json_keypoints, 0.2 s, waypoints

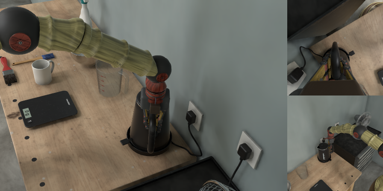R 638 538 1035, -2 8 -100, -95 -31 -1, 17. Camera 848 -318 1934, -21 73 -65, 95 32 5
{"arm": {"points": [640.3, 528.6, 1154.2, 655.9, 544.1, 1034.8, 620.4, 532.4, 1034.5]}}

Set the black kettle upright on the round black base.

{"arm": {"points": [641.1, 525.6, 1155.0, 647.2, 541.5, 1035.8, 627.9, 535.2, 1035.7]}}
